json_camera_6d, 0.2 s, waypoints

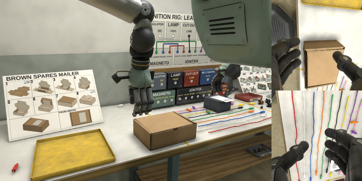R 413 5 903, -10 87 49, -50 -46 73, 29, tips 0 -24 145, 23 23 147, 0 22 146, -23 22 146. L 3 54 683, -8 90 43, -39 -43 82, 60, tips 0 39 145, 23 -38 147, 0 -38 146, -23 -38 147. Base. Camera 416, -1 -97 -25
{"right": {"position": [0.413, 0.005, 0.903], "rotation": [-0.858, 0.172, -0.484, -0.504, -0.464, 0.728], "gripper": 0.029, "thumb": [0.000, -0.024, 0.145], "index": [0.023, 0.023, 0.147], "middle": [0.000, 0.022, 0.146], "ring": [-0.023, 0.022, 0.146]}, "left": {"position": [0.003, 0.054, 0.683], "rotation": [-0.918, 0.106, -0.383, -0.389, -0.428, 0.815], "gripper": 0.060, "thumb": [0.000, 0.039, 0.145], "index": [0.023, -0.038, 0.147], "middle": [0.000, -0.038, 0.146], "ring": [-0.023, -0.038, 0.147]}, "base": [0.000, 0.000, 0.000]}

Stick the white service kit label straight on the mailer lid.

{"right": {"position": [0.523, 0.003, 0.934], "rotation": [-0.911, 0.135, -0.391, -0.384, -0.626, 0.679], "gripper": 0.030, "thumb": [0.000, -0.025, 0.145], "index": [0.023, 0.023, 0.147], "middle": [0.000, 0.023, 0.147], "ring": [-0.023, 0.023, 0.146]}, "left": {"position": [0.004, 0.054, 0.682], "rotation": [-0.917, 0.111, -0.382, -0.392, -0.420, 0.819], "gripper": 0.059, "thumb": [0.000, 0.039, 0.145], "index": [0.023, -0.038, 0.147], "middle": [0.000, -0.038, 0.146], "ring": [-0.023, -0.038, 0.147]}, "base": [0.000, 0.000, 0.001]}
